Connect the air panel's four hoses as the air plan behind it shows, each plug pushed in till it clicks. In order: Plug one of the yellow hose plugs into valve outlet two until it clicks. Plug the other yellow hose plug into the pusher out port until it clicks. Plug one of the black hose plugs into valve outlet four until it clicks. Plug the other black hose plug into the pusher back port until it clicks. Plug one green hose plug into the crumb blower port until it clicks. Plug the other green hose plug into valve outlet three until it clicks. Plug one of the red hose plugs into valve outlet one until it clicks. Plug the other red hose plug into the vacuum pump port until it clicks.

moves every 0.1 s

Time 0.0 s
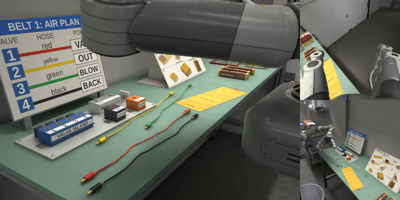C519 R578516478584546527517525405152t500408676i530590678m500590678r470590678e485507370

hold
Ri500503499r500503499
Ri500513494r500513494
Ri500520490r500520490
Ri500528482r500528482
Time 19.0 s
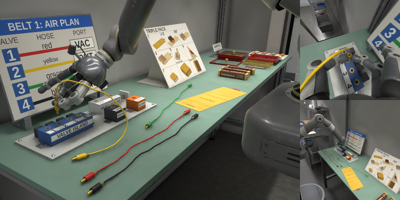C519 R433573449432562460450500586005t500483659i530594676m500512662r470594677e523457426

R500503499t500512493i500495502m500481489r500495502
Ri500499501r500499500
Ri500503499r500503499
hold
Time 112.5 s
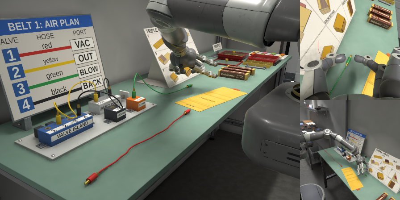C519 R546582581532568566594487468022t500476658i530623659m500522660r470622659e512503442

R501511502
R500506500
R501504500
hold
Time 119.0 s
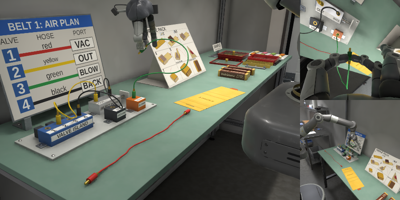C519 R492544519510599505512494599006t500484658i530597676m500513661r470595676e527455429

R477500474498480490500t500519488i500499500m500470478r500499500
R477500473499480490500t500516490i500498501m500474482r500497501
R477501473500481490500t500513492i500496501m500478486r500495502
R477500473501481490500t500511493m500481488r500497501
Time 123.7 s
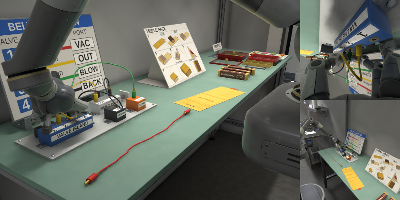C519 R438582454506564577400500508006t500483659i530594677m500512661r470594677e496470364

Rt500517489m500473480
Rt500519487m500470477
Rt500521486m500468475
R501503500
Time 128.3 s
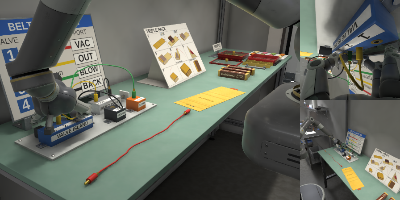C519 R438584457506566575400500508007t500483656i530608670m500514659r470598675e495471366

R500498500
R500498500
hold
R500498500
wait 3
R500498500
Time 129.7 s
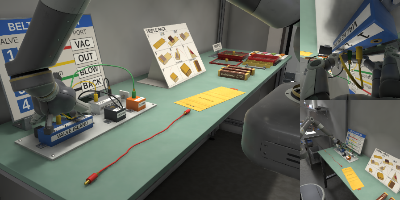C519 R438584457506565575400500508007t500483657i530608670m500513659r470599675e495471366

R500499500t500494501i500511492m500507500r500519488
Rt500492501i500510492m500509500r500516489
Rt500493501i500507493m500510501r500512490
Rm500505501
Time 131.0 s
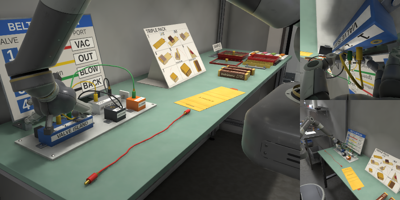C519 R438584456506565575400500508023t500476658i530621660m500522660r470624657e495471366

R500479498
R500468496497500500500
R502462493494501501500
R507464484488503502500
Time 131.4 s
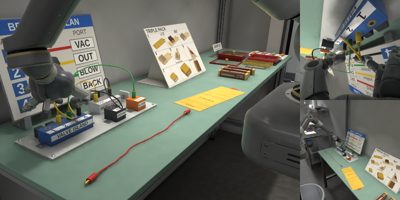C519 R438571454505569573400499508023t500476658i530621660m500522660r470624657e501461367

R512471475483505503500
R515480471480505504500
R516489469479505504500
R516494469478505504500
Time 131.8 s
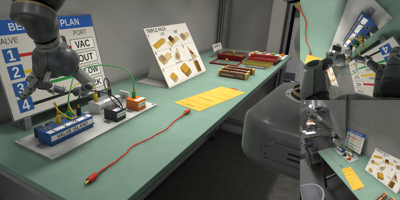C519 R444563442504586551401496515023t500476658i530621660m500522660r470625657e515445376

R516496470478505505500
R516497471478505506500
R516498472477504506500
R516499473477504507500
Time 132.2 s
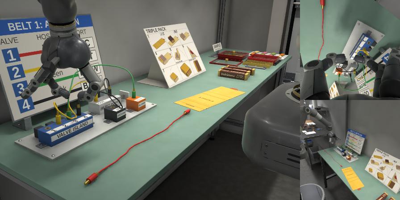C519 R451561428499598521403494522023t500476658i530621660m500522660r470625657e527436385

R516500473477504507500
R516501472477504508500
R515502472477504508500
R516503473478503509500
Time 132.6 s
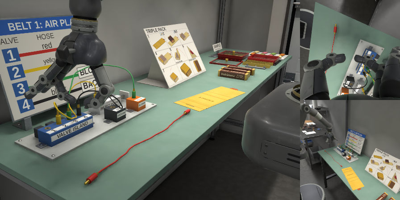C519 R458562415487599490405491530023t500476658i530621660m500522660r470625657e538431394

R516504472478503509500
R517507471478503510500
R517511471478503510500
R516519473479503510500
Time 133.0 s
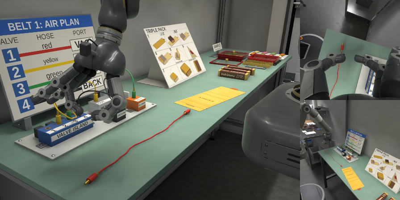C519 R464564401472588462408488537023t500476658i530621660m500522660r470625657e545430403

R514526476480503510500
R509531483483502509500
R505533490486502508500
R502529495490501506500
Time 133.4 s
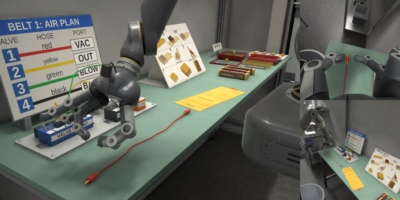C519 R468576393460572443411485543023t500476658i530621660m500522660r470625657e543440423

R500524498494501503500e491526529
R499518499e491517516
R499512500e494510509
R500506501e498505505
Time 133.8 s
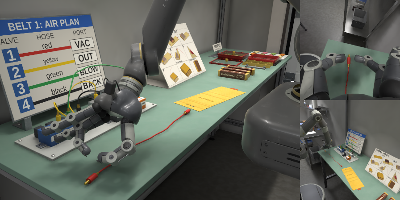C519 R468584393458568440412485544023t500476658i530621660m500522660r470625657e540448432

R501503500e499503502
R500501499500500501500e499501500
Re500501500
hold
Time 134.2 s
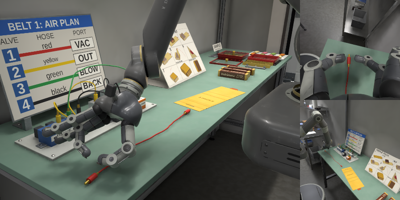C519 R468585392458567440412484545023t500476658i530621660m500522660r470625657e540449433

hold
hold
hold
R500504501500500499500
R499509502
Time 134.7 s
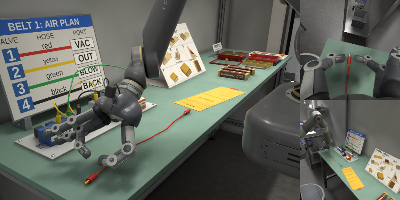C519 R468586393458568440412485544023t500476658i530621660m500522660r470625657e540450433

R498513502499500499500
R498515502499501499500
R498516501499501499500
R499516501500500499500
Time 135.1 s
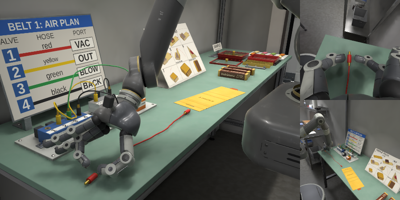C519 R467593393459567439412487545023t500476658i530621660m500522660r470625657e536455437

R499514502
R499510501
R500507500
R500504500
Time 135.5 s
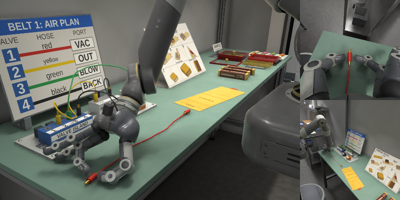C519 R467597394459568439412487545023t500476658i530621660m500522660r470625657e535460439

R500502500
hold
hold
Rt500505500i500503497m500495500
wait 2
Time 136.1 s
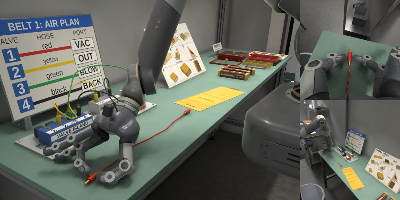C519 R467597394459568439412487545017t500479658i530621660m500519660r470625657e534460439

Rt500503500m500495500
Rt500503500m500495500
Rt500503500
Rt500504500m500495500
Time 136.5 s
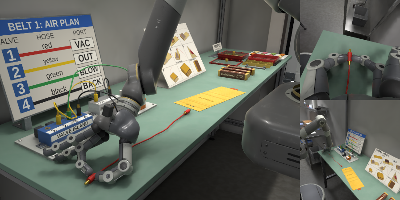C519 R467597394459568439412487545009t500482658i530620661m500514660r470625657e534460439

Rt500504500m500500501
Rt500502498m500495497
Rt500508494i500501499m500485490r500497503
Rt500514490i500497502m500475482r500493506
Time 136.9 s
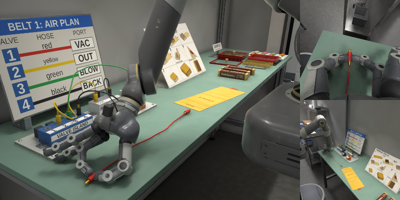C519 R467597394459568439412487545007t500483658i530620661m500513660r470624658e534460439

Rt500515490i500493505m500474482r500491508
Rt500513492i500492506m500478486r500492507
Rt500515491i500496503m500475484r500491507
R500501500t500517489i500499501m500473481r500490508
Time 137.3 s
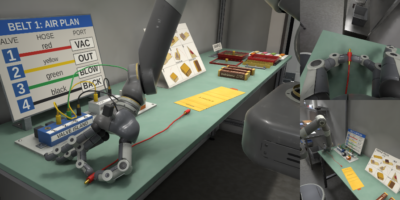C519 R467597394459568439412486545006t500483658i530608670m500513660r470619662e535460440

R500501500499500499500t500519487m500470478
Rt500520486m500469476r500492506
Rt500521486m500468476r500491507
R501497498
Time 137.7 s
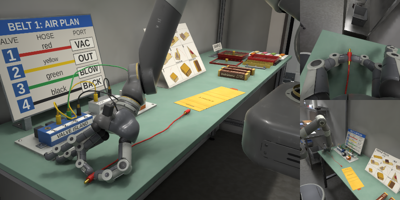C519 R466597394458568440412486545006t500483658i530608670m500513660r470617663e535460440

R502488498
R503479498500500498500
R502470499503499497500t500520487i500499501m500470478r500498501
R496470504507497495500
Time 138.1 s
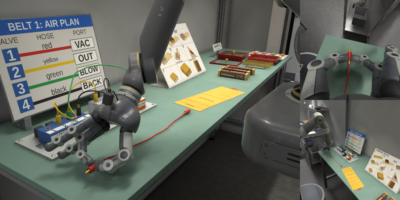C519 R467589394460570441411487545006t500483659i530609670m500513661r470607671e537451433

R487475512513496492500t500521486m500468476
R480480518517495490500
R478484519519495490500
R479487519520494491500
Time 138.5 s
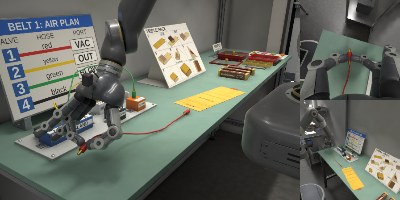C519 R461580401474586456407490536006t500484659i530606672m500513661r470603673e533440412

R480488518521494491500
R481489517521494492500
R481490515522494492500
R482491515522494493500
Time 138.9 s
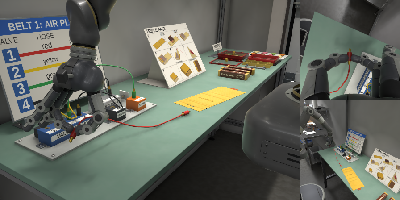C519 R453575409488598483403493525006t500484659i530606672m500512661r470603674e526438395

R482492515522494494500
R483493516523493494500
R483493516523493494500
R482493515523493495500
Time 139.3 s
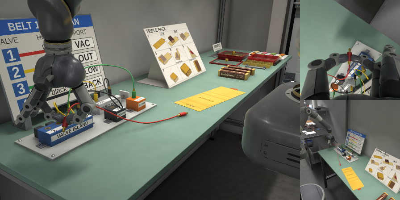C519 R446572417497599514401495514005t500483659i530606672m500512661r470603674e520441380

R482494515523493496500
R483495516523493497500
R482496518523493498500
R480498519523492498500
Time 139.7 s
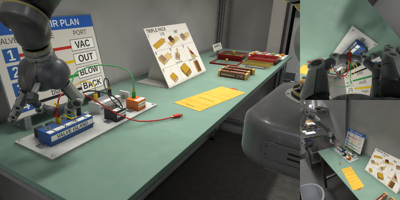C519 R439569425499590544400498503005t500483659i530606672m500512661r470603674e513447366

R479500520522492499500e481529461
R479503520521493500500e481532464
R481507519518494500500e482533471
R485511516513495500500
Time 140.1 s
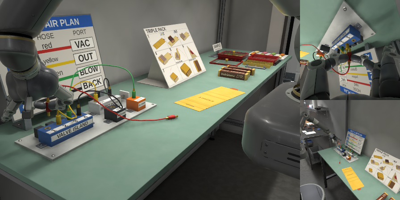C519 R430570434495573568400500493005t500483659i530606672m500512661r470603674e505460353

R489515512
R494515507
R498512504t500520485m500470477
R500508501t500518488i500500499m500473482r500503498
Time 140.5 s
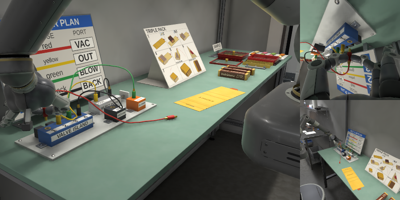C519 R427576438493570572400500490006t500483659i530606672m500512661r470603674e500467351

R500504500t500515491i500498501m500478486r500501499
Rt500512493i500499500m500482490r500502499
Ri500504497r500504497
Ri500507496r500506496
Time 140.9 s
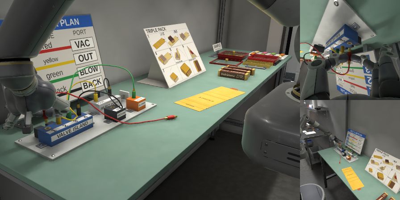C519 R427577438493569572400500490005t500483659i530599676m500512661r470602674e500468351

hold
hold
Ri500504497r500507496
hold
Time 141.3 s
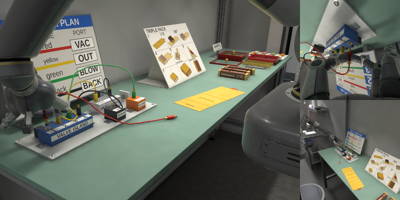C519 R427577438493569572400500490005t500483659i530606672m500512661r470602674e500468351

R500500501
hold
hold
hold
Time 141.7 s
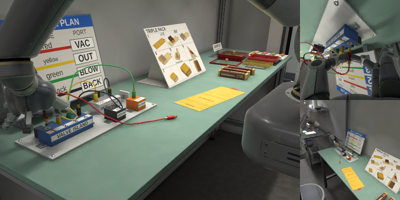C519 R427577438493569572400500490005t500483659i530602674m500512661r470606671e500468351

R501501500501500500500
R501502501502500500500
R501504501502500500500
R500506500
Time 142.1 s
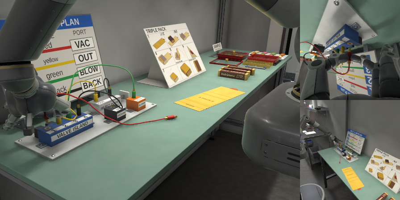C519 R427578438493568573400500490005t500483659i530602674m500512661r470606671e499470350

R500506500
R500505500
R500506500
R500506500
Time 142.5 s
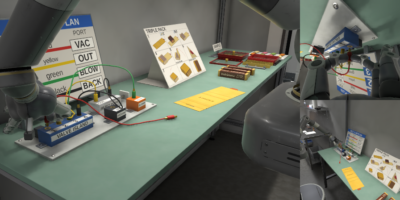C519 R427580438493568573400501490005t500483659i530602674m500512661r470606671e499471349

R500506500
R500506500
hold
Rt500513492m500480488
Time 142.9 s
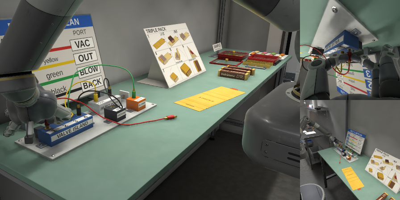C519 R427582438493568573400500490005t500483659i530602674m500512661r470606671e498473349

Rt500515490m500477485
Rt500517489m500475483
R501502500t500520487m500470479
R501504500t500522485m500468476
R500506500t500523484m500467474
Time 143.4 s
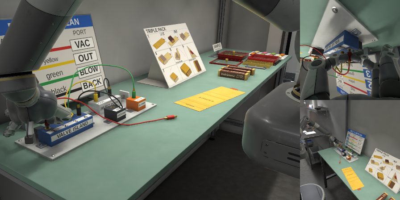C519 R427582438493568573400500490005t500484659i530602674m500512661r470606671e498473349

R500507499500500500500
R500506500
R500506500
R500506500500500500500
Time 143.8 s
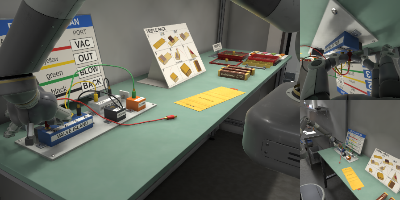C519 R427583438493567574400500490005t500484659i530602674m500512661r470606671e498474349

hold
hold
R500503500t500512493i500503498m500481489r500501499
R500500501500500500500t500499500i500501500m500499500r500501500
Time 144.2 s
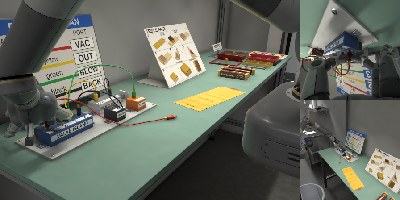C519 R427583438493567574400500490005t500483660i530601674m500512661r470605672e498474349

Rt500498500m500501500
R500499502t500497500m500503500r500501499
R500499504t500496500m500505500
R500499505t500493500i500507496m500508500r500505497
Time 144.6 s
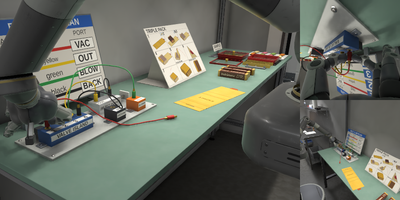C519 R427583439493567574400500490012t500480660i530603674m500515661r470606671e498474349

R500500505t500494498i500513491m500506499r500512492
R499499503t500498498m500503499r500512491
Rt500501499i500510492r500507494
R500500501i500511491r500505496
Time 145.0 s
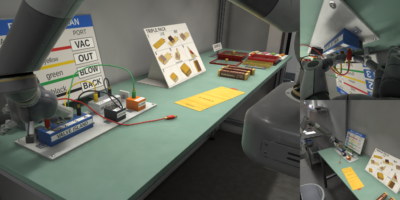C519 R426582440493567574400500490019t500477658i530616664m500520660r470615665e497474350

Ri500510492r500506496
hold
Rt500503500i500503497m500497500r500508493
Rt500505500m500495500
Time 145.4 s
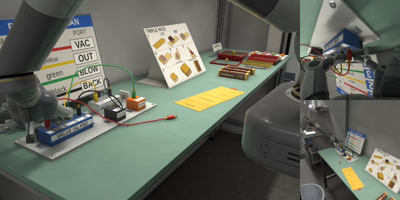C519 R427583440493567574400500490016t500479658i530623658m500518660r470622659e497474350

Rm500495500
Rt500499500m500495500
Rt500501499m500497498
Rt500509495i500502498m500485491r500497502
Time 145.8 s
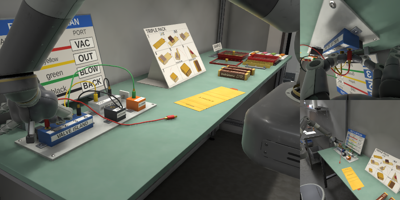C519 R427583440493567574400500490011t500480658i530620661m500514660r470625657e497474350

Rt500517490i500498501m500474483r500494505
Rt500520487i500495504m500470478r500493506
Rt500520488i500494505r500492506
R500502500i500496503m500471479r500492506
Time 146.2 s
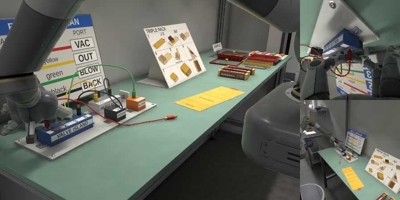C519 R427583440493567574400500490007t500483657i530612668m500513659r470616664e497474350

R500505500i500497502r500492506
R500508499i500497502r500492505
R500510499r500492505
R500512499i500497502r500492505
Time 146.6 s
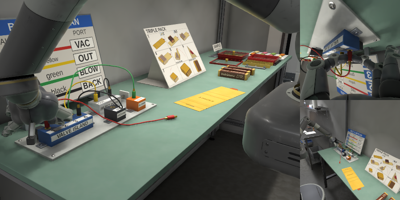C519 R427584441493567574400500490007t500483656i530609670m500513658r470606670e497475350

R500513499m500470480r500492505
R500512499r500492504
R500510499
hold
Rr500497501
hold
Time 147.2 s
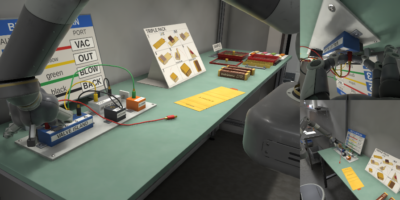C519 R427585441492567574400499490007t500483656i530607671m500513658r470596676e496476350

hold
R500507499
R500504499
R500501499
R500499499
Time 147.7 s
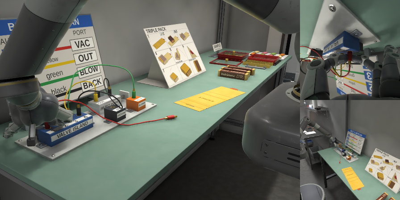C519 R427584440493567574400500490007t500483656i530607671m500513659r470595676e497475350

R500499499
R500498500
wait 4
R500497499
hold
hold
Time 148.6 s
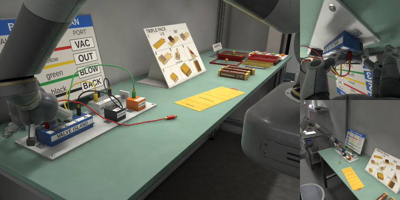C519 R427584440493567574400500490007t500483657i530607671m500513659r470595676e497475349

R500498500t500515492m500476485
Rt500505498m500491496
Rt500499500m500500501
R500499500t500498500m500501500
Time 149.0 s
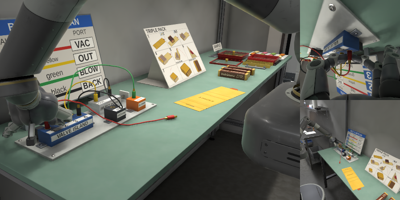C519 R426584440493567574400500490010t500481658i530607671m500514661r470595676e497475349

Rt500497499m500502499
Rt500497499m500503499
Rt500494500i500509494m500507499r500514493
Rt500495500i500510493r500517491
Rt500498500i500509493r500517490
